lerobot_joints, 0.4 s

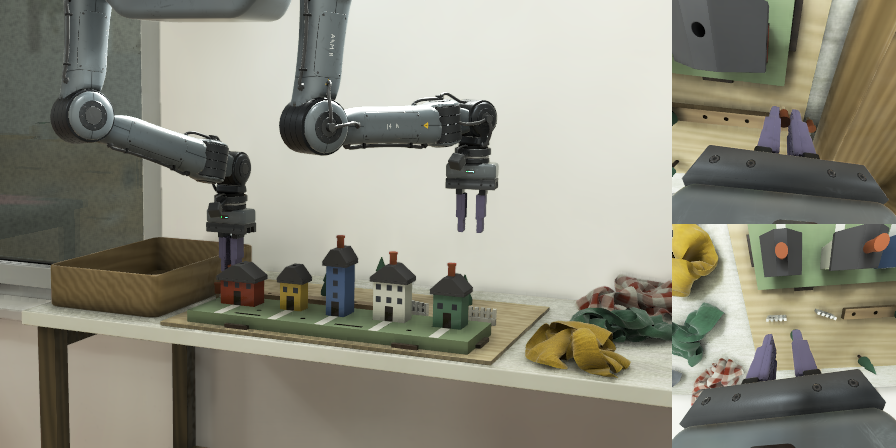R joints -11 -7 32 110 3 -96 -42, 301 -421 208, 0 0 -100, -12 99 0, 25. L joints -15 2 -30 91 23 -75 3, 282 93 89, 1 0 -100, 7 100 0, 15. Torso joints 704. Base. Camera -1725 -988 517, 91 38 -15, 39 -92 1
{"right_j1.pos": -11.5, "right_j2.pos": -7.0, "right_j3.pos": 32.3, "right_j4.pos": 109.5, "right_j5.pos": 2.7, "right_j6.pos": -95.9, "right_j7.pos": -42.3, "right_grip.pos": 27, "left_j1.pos": -15.3, "left_j2.pos": 2.2, "left_j3.pos": -29.9, "left_j4.pos": 91.2, "left_j5.pos": 23.1, "left_j6.pos": -75.3, "left_j7.pos": 2.9, "left_grip.pos": 16, "t1.pos": 703.6, "forward.pos": 0.0, "left.pos": 0.0, "turn_left.pos": 0.0}

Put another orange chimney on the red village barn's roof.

{"right_j1.pos": -11.5, "right_j2.pos": -7.0, "right_j3.pos": 32.2, "right_j4.pos": 109.6, "right_j5.pos": 2.7, "right_j6.pos": -95.9, "right_j7.pos": -42.3, "right_grip.pos": 27, "left_j1.pos": -13.1, "left_j2.pos": 13.2, "left_j3.pos": -48.7, "left_j4.pos": 106.1, "left_j5.pos": 29.6, "left_j6.pos": -87.3, "left_j7.pos": 6.6, "left_grip.pos": 0, "t1.pos": 703.5, "forward.pos": 0.0, "left.pos": 0.0, "turn_left.pos": 0.0}
